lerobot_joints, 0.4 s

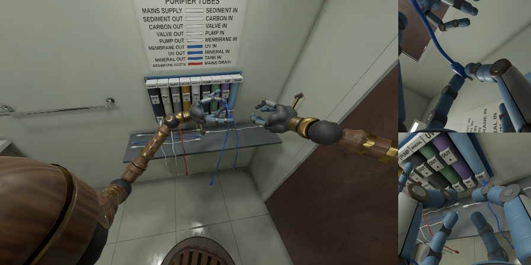R joints 67 94 -96 130 29 -27 -126, 729 -128 1188, 74 58 -34, -14 -37 -92, 39, tips 0 -29 179, 30 0 179, 0 30 178, -30 0 179. L joints 57 36 -67 111 117 -39 -69, 709 52 1221, 36 -89 28, 22 -21 -95, 7, tips 0 14 178, 116 0 177, 1 -13 177, -116 0 177. Torso joints 338. Base. Head 15 44. Camera 115 21 1587, 69 19 -70, 26 -97 0
{"right_j1.pos": 67.1, "right_j2.pos": 93.5, "right_j3.pos": -96.3, "right_j4.pos": 130.0, "right_j5.pos": 28.8, "right_j6.pos": -27.1, "right_j7.pos": -126.2, "right_grip.pos": 20, "right_thumb_x.pos": 0.0, "right_thumb_y.pos": -29.4, "right_thumb_z.pos": 178.7, "right_index_x.pos": 29.9, "right_index_y.pos": 0.0, "right_index_z.pos": 178.5, "right_middle_x.pos": -0.1, "right_middle_y.pos": 29.7, "right_middle_z.pos": 178.5, "right_ring_x.pos": -29.5, "right_ring_y.pos": -0.3, "right_ring_z.pos": 178.7, "left_j1.pos": 57.3, "left_j2.pos": 35.7, "left_j3.pos": -67.1, "left_j4.pos": 111.4, "left_j5.pos": 117.2, "left_j6.pos": -39.4, "left_j7.pos": -68.7, "left_grip.pos": 4, "left_thumb_x.pos": 0.0, "left_thumb_y.pos": 13.9, "left_thumb_z.pos": 177.5, "left_index_x.pos": 115.9, "left_index_y.pos": 0.5, "left_index_z.pos": 177.3, "left_middle_x.pos": 0.9, "left_middle_y.pos": -13.1, "left_middle_z.pos": 177.3, "left_ring_x.pos": -115.6, "left_ring_y.pos": -0.2, "left_ring_z.pos": 177.2, "t1.pos": 338.1, "forward.pos": 0.0, "left.pos": 0.0, "turn_left.pos": 0.0, "pan.pos": 15.1, "tilt.pos": 43.9}

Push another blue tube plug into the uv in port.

{"right_j1.pos": 67.6, "right_j2.pos": 89.4, "right_j3.pos": -95.0, "right_j4.pos": 132.7, "right_j5.pos": 30.3, "right_j6.pos": -26.0, "right_j7.pos": -122.4, "right_grip.pos": 20, "right_thumb_x.pos": 0.0, "right_thumb_y.pos": -29.4, "right_thumb_z.pos": 178.7, "right_index_x.pos": 29.9, "right_index_y.pos": -0.1, "right_index_z.pos": 178.5, "right_middle_x.pos": -0.2, "right_middle_y.pos": 29.6, "right_middle_z.pos": 178.5, "right_ring_x.pos": -30.3, "right_ring_y.pos": -0.3, "right_ring_z.pos": 178.7, "left_j1.pos": 44.9, "left_j2.pos": 20.3, "left_j3.pos": -56.1, "left_j4.pos": 99.2, "left_j5.pos": 134.5, "left_j6.pos": -44.9, "left_j7.pos": -97.4, "left_grip.pos": 0, "left_thumb_x.pos": 0.0, "left_thumb_y.pos": -3.9, "left_thumb_z.pos": 166.3, "left_index_x.pos": 115.6, "left_index_y.pos": 0.5, "left_index_z.pos": 177.5, "left_middle_x.pos": -2.0, "left_middle_y.pos": 11.8, "left_middle_z.pos": 160.3, "left_ring_x.pos": -115.4, "left_ring_y.pos": -0.2, "left_ring_z.pos": 177.4, "t1.pos": 337.9, "forward.pos": 0.0, "left.pos": 0.0, "turn_left.pos": 0.0, "pan.pos": 15.0, "tilt.pos": 43.9}
